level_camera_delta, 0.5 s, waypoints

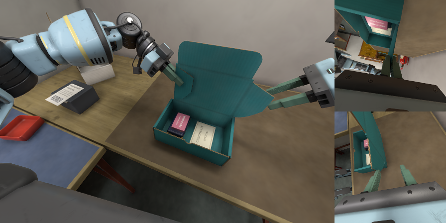R 297 232 258, -59 75 29, 44 0 90, 54. L 43 233 341, 74 57 -37, 44 1 90, 5. Base. Head 13 48. Camera 395, 0 75 66, 100 0 0

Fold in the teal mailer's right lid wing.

R458499475502502503500 L505500496500501500495 B500500500 E500500
